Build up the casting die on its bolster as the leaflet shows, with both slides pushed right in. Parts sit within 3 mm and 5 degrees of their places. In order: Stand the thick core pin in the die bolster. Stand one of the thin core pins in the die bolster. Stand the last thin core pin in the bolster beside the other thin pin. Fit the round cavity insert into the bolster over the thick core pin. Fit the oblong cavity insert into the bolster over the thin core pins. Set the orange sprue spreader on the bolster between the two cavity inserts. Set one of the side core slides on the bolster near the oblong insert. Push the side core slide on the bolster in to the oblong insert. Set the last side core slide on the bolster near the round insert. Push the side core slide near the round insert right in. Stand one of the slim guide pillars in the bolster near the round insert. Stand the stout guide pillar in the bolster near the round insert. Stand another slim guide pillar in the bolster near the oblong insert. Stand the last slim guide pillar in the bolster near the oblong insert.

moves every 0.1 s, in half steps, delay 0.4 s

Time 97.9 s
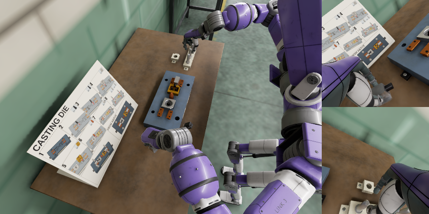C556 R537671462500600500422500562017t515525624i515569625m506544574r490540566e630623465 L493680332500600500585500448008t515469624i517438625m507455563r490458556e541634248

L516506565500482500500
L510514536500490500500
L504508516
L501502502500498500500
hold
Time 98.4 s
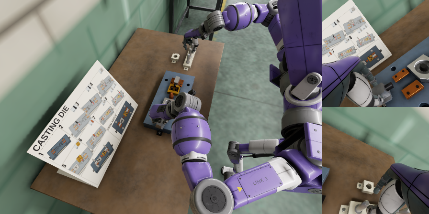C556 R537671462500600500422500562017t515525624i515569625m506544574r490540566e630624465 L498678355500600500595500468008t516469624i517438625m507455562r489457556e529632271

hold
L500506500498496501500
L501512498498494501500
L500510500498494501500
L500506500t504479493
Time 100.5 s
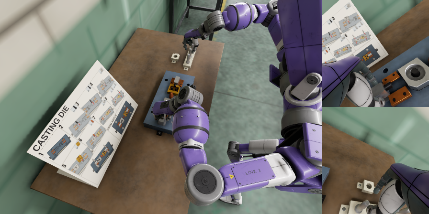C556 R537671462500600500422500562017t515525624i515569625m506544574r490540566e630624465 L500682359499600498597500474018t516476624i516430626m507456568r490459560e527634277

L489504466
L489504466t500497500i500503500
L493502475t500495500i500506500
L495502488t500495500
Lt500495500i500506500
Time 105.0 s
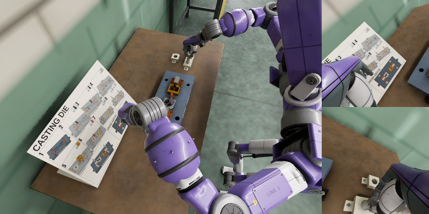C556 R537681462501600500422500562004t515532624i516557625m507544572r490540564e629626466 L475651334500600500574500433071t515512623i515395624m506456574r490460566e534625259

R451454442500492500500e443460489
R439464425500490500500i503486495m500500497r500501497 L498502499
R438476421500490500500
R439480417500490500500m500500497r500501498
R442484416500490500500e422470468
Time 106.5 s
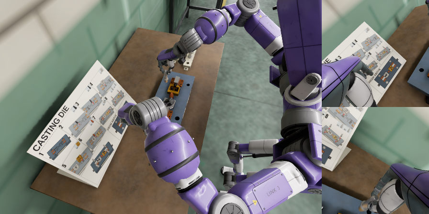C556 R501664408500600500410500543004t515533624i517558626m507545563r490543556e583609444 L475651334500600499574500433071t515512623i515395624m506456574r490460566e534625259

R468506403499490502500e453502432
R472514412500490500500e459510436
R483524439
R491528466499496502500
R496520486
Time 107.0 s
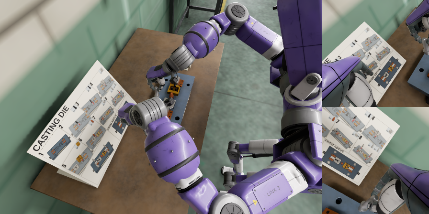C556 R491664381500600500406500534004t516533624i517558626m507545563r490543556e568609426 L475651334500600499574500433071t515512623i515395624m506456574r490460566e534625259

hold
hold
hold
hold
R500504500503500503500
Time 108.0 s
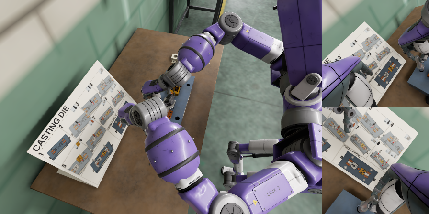C556 R488670372498600502405497531004t516533624i517558626m507545563r490543556e563612419 L475651334500600499574500433071t515512623i515395624m506456574r490460566e534625259

R500514500
R500518500
R500516500
R500514500
R500508500
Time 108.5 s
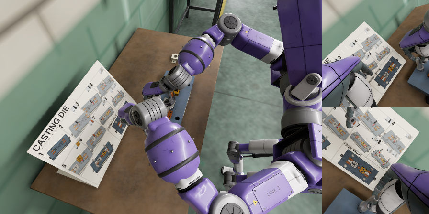C556 R488674372497600503405496531004t517532624i516558625m507545563r490543556e563614419 L475651334500600499574500433071t515512623i515395624m506456574r490460566e534625259

hold
hold
R500500500t501507498i501493498
Rt499500500i500499500
Rt500499500i500501500
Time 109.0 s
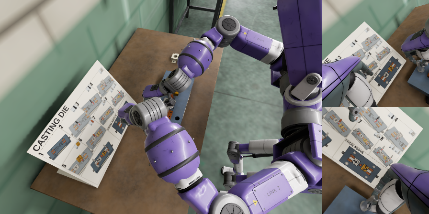C556 R488677372497600503405496531005t518532624i516558626m507545563r490543556e563616419 L475651334500600499574500433071t515512623i515395624m506456574r490460566e534625259

Rt500499500i500501500
Rt500498500i500502500
Rt500498500i499503500
Rt499492500i499509500m500498503r500498504
Rt498493500m500499504r500499505
Rt498496500m500499508r500499505
Rt499500500r500499505
R503490505r500499505
R506474514500502500500m499500502r500499504e511480512
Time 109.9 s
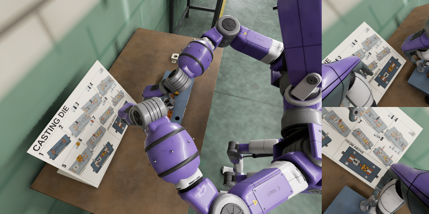C556 R488677372497600503405496531014t517525624i515565626m507544565r490542558e563616419 L475651334500600499574500433071t515512623i515395624m506456574r490460566e534625259

R518470537498506499500t500498500i500503499m499500502e522478532
R534478568498510499500m500500502e537480557
R544488592499512498500t499498500m500500502e549486573
R549490602501512498500e556492577
R550492598501512498500e560496572
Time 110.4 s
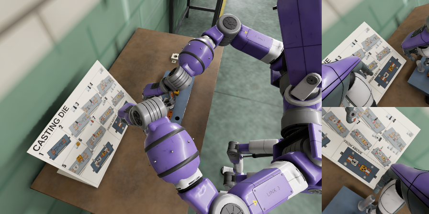C556 R489673374497600503405496532018t516524624i515569626m506543572r490541565e565613423 L475651334500600500574500433071t515512623i515395624m506456574r490460566e534625259

R548494598499514498500e564496567
R549494600499514498500e567502564
R548496598501514498500e568504558
R548496600500514500500e573508555
R548496598500512500500e575510549
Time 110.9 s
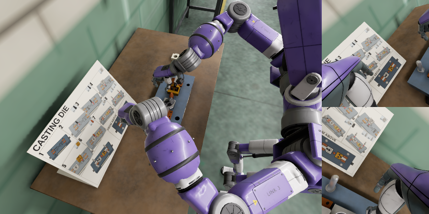C556 R501670399498600502410497543021t515522624i515572625m506543574r490540566e581610442 L475651334500600500574500433071t515512623i515395624m506456574r490460566e534625259

R548496600499512498500e575512543
R548498600499514498500e574518539
R548498600501514498500e572516532
R549498600501514498500
R548498598500514500500
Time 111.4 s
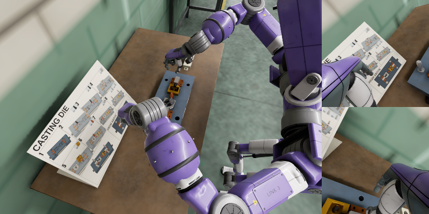C556 R515669426498600502415497553021t515522624i515572625m506543574r490540566e601613457 L475651334500600500574500433071t515512623i515395624m506456574r490460566e534625259

R548498598500512500500
R549500600501512498500
R548500600498514499500
R546502597498514499500
R547504595501514498500
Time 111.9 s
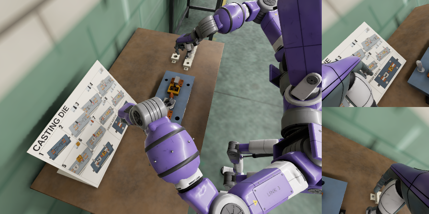C556 R528668454499600501423498564021t515522624i515572625m506543574r490540566e621619464 L475651334500600500574500433071t515512623i515395624m506456574r490460566e534625259

R541508581501510498500
R527516556500508500500
R514516529
R505508512
hold
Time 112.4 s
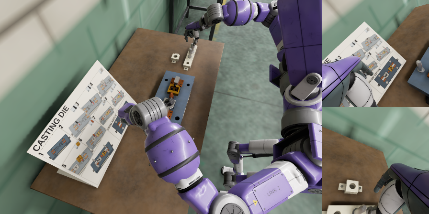C556 R542669480500600500432500573021t515522624i515572625m506543574r490540566e635626466 L475651334500600500574500433071t515512623i515395624m506456574r490460566e534625259

hold
hold
R499514498
R497528495
R499536496
R500536500t500503500
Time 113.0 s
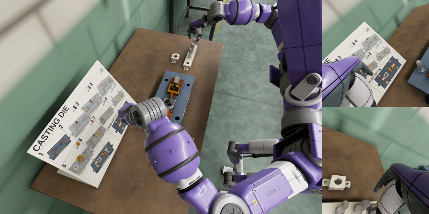C556 R544671486500600500433500575021t515522624i515572625m506543574r490540566e637627466 L475651334500600499574500433071t515512623i515395624m506456574r490460566e534625259

R500530500i500497500
R500518500t500505500
R500510500t500504500
R500504500i500497500
Rt500503500
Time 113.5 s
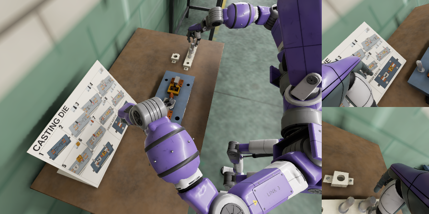C556 R544679486500600500433500575020t515523624i515572625m506543574r490540566e637629466 L475651334500600499574500433071t515512623i515395624m506456574r490460566e534625259

Rt500503500i500497500
Rt500503500i499497500
Rt500503500
Rt500503500i500497500
Rt500504500i500496500
Rt500499500
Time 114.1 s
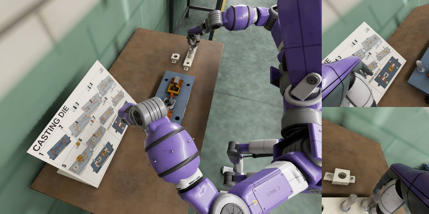C556 R544681486500600500433500575011t515529624i516567625m506543574r490540566e637629466 L475651334500600499574500433071t515512623i515395624m506456574r490460566e534625259

Rt500502499i500498499
R500496500t500509497i501493498m500500498r500500498
R500478500t501517495i502488496m500500497r500500497
R501452498t502517495i503486496m500500497
R503424488i502485495m500500497r500500497
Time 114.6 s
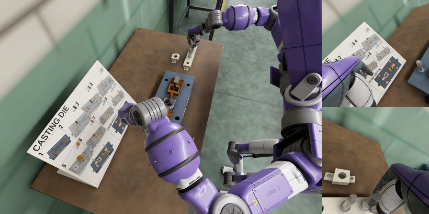C556 R544681486500600500433500575009t515530625i515564625m506543574r490540566e637629466 L475651334500600499574500433071t515512623i515395624m506456574r490460566e534625259

R510410474500498500500m500500497r500500497
R518412455501494498500m500500497
R523422438501492498500m500500497r500501497
R526438420500492500500
R527450410498490499500m500500497r500501497
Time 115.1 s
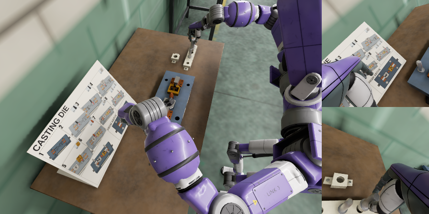C556 R545669484500600500433500575005t515533624i515564625m506543570r490540562e637627466 L475651334500600499574500433071t515512623i515395624m506456574r490460566e534625259

R524464405499490498500
R521472402499490498500m500500497r500501498
R516482398498488499500
R511488393500488500500
R505494393500488500500m500501499r500501499
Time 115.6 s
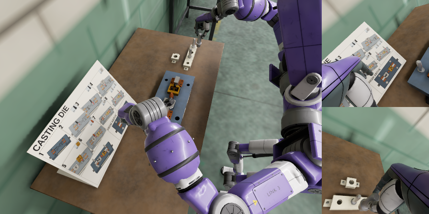C556 R551651464500600500428500569006t515533624i515564625m506544566r490542558e639625465 L475651334500600499574500433071t515512623i515395624m506456574r490460566e534625259

R499498391499486498500
R491502395499488498500
R487506396498488499500
R479510394498486499500
R473512400498488499500
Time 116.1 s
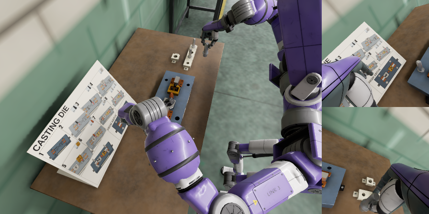C556 R554648436499600501421499561006t515533624i515564625m506544563r490543556e630619465 L475651334500600499574500433071t515512623i515395624m506456574r490460566e534625259

R468514403498488499500
R462518403498488499500
R456520410500488500500
R450522410500488500500e411482442
R445522413499488502500
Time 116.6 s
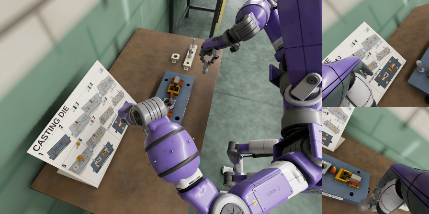C556 R549650408500600501414500551006t515533624i515564625m506545563r490543555e606611458 L475651334500600499574500433071t515512623i515395624m506456574r490460566e534625259

R442524416499488502500
R440528420498488499500
R437530425498490499500
R435534431499490502500e445514440
R437536438499490502500e454516445
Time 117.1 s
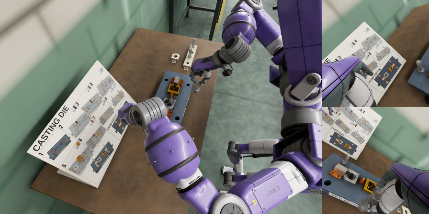C556 R536656383501600501409500541006t515533624i515564625m506545563r490543555e582608442 L475651334500600499574500433071t515512623i515395624m506456574r490460566e534625259

R454536457499494502500e466520459
R473534477499496502500e480522477
R488522492e492510491
Re500500500
hold
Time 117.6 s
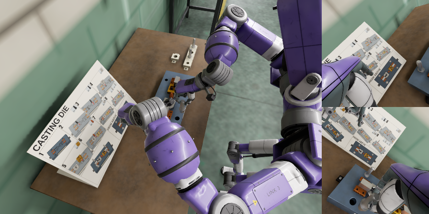C556 R519666364502600500405501533006t515533624i515564625m506545563r490543555e567612426 L475651334500600499574500433071t515512623i515395624m506456574r490460566e534625259

hold
hold
hold
R499498502
hold
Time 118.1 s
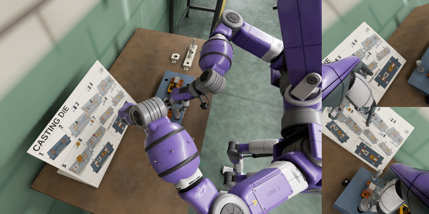C556 R517670362501600500405501531006t515533624i515564625m506545563r490543555e566614425 L475651334500600499574500433071t515512623i515395624m506456574r490460566e534625259

hold
hold
R502502501499500502500
R503506503
R503508503
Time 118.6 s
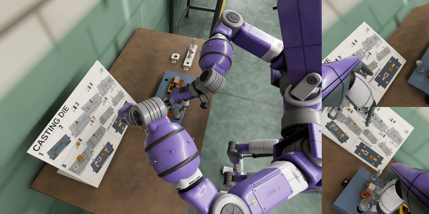C556 R516670362501600500405501532006t515533624i515564625m506545563r490543555e566614425 L475651334500600499574500433071t515512623i515395624m506456574r490460566e534625259

R502508501
R501510498
R501510498
R500512500
R500516500
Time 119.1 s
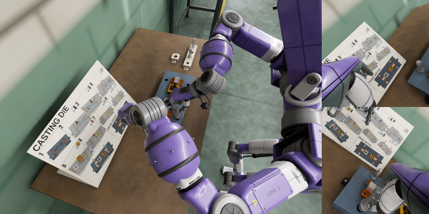C556 R517671363500600500405500532006t515533624i515564625m506545563r490543555e566615426 L475651334500600499574500433071t515512623i515395624m506456574r490460566e534625259

R500516500
R500514500
hold
hold
hold
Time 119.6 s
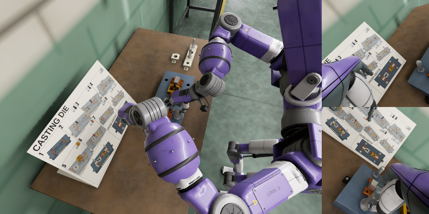C556 R517675363500600500405500532006t515533624i515564625m506545563r490543555e566617426 L475651334500600499574500433071t515512623i515395624m506456574r490460566e534625259

R500500500t500511497i502488497
Rt500504499i501496499
Rt500499500i500501500
Rt500499500
Rt500498500i500502500
Rt500498500i500502500
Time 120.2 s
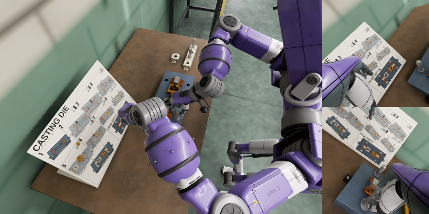C556 R517676362500600500405500531007t515533624i515564625m506545563r490543555e566618426 L475651334500600499574500433071t515512623i515395624m506456574r490460566e534625259

Rt500493500i500506500m500500502r500499502
Rt500492500m500499506r500499505
Rm500498507r500499505
Rm500499507r500499505
R501498502m500500505r500499505
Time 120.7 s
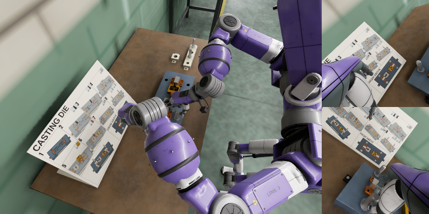C556 R517676363500600500405500532013t515528624i515568625m506545563r490543556e566618426 L475651334500600499574500433071t515512623i515395624m506456574r490460566e534625259

R503484511502502501500m500501504r500499504
R505468525502504501500r500499503
R511472555500508500500r500499502
R517484589500512500500t500502500i500498500e549492567
R521490604500514500500t500505500i500497500e561494575
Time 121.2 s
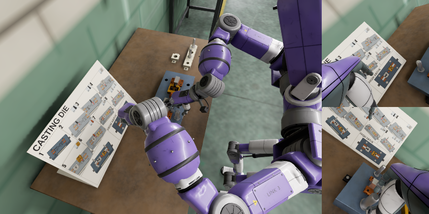C556 R517675364500600500405499532020t515522624i515571625m506543573r490541564e566617427 L475651334500600499574500433071t515512623i515395624m506456574r490460566e534625259

R524492609500514500500t501515497i502486497m500500498r500500498e568498572
R523494607501514498500t500501500i500499500m499500500r501500500
R521492604501514498500t499496501m500500501r500500501
R523496607500514500500r500500501
R522496609500516500500e579512551
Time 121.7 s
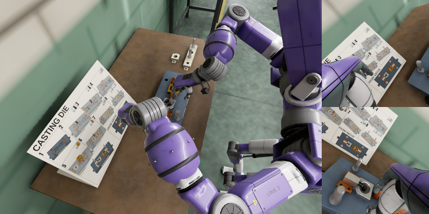C556 R522670387499600500409499542012t516528624i516566625m506544574r490540566e580615443 L475651334500600500574500433071t515512623i515395624m506456574r490460566e534625259

R523496607501516498500t500499500e577506542
R521496604502514499500
R521496606502514501500
R521498606500514500500
R522498609500516500500
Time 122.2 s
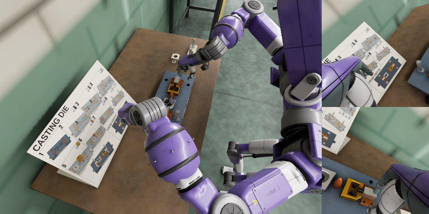C556 R528669416500600500416500554017t515524625i516569625m507544575r490540566e601618458 L475651334500600500574500433071t515512623i515395624m506456574r490460566e534625259

R524500609500516500500e566516516
R523500607500514500500e560508509
R523500605502514501500
R522502602502514501500
R520506600501514498500
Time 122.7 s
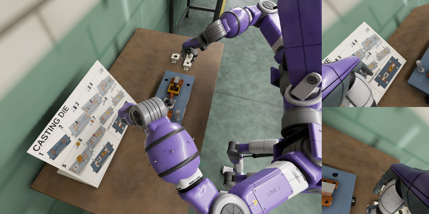C556 R534668445500600500424500565017t515524625i516569625m507544575r490540566e621624465 L475651334500600500574500433071t515512623i515395624m506456574r490460566e534625259

R515514575500510500500
R509518547502506501500
R504512522
hold
hold
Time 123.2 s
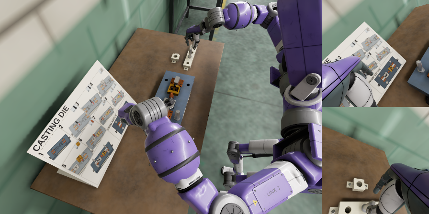C556 R540669472500600500433500574017t515524625i516569625m507544575r490540566e632627466 L475651334500600500574500433071t515512623i515395624m506456574r490460566e534625259

hold
hold
hold
R499500498
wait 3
R501514498
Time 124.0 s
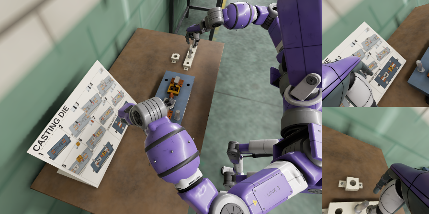C556 R541671474500600501433499575017t515524625i516569625m507544575r490540566e632628466 L475651334500600499574500433071t515512623i515395624m506456574r490460566e534625259

R501528498498502499500
R500536500
R500536500t500503500i499499500
R500530500t501504499i500498500m500500499
R500520500t501508498i501494499m500500498r500500498
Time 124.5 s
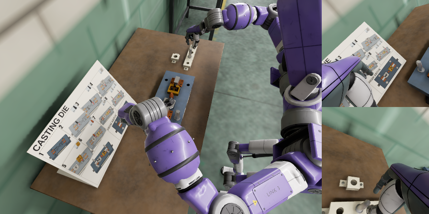C556 R541674474500600500434500575017t515524625i516569625m507544575r490540566e632629466 L475651334500600499574500433071t515512623i515395624m506456574r490460566e534625259

R500510500t500504500i500497500m499500500r500500501
R500504500i500497501m500500501r500500501
Rt499501501i499498501m500500501r500500501
Rt500503500i500496500
Rt500504500i500494500
